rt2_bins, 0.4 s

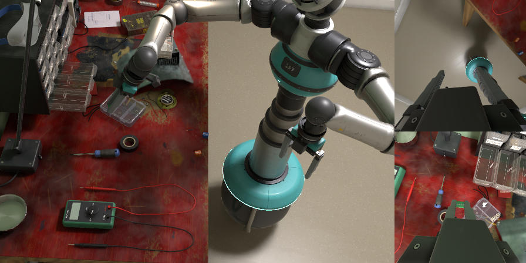R 540 -335 147, 40 -28 -87, -59 -81 0, 19. L 331 230 247, 0 0 -100, 0 -100 0, 80. Camera 1071 483 1274, -47 -39 -79, -72 69 8

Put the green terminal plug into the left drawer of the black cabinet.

0 151 62 131 127 127 104 253 128 128 128 128 128 128 0
